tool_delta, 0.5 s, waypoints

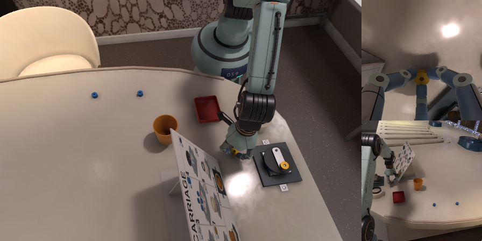R 186 698 325, 0 100 0, 98 0 22, 19, tips 0 -17 146, 15 9 146, -15 8 146. Base. Camera 723, 0 84 54, 100 -1 0

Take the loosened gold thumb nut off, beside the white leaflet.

R500500510500500501503t500498500i502502500m498502500 B500500500
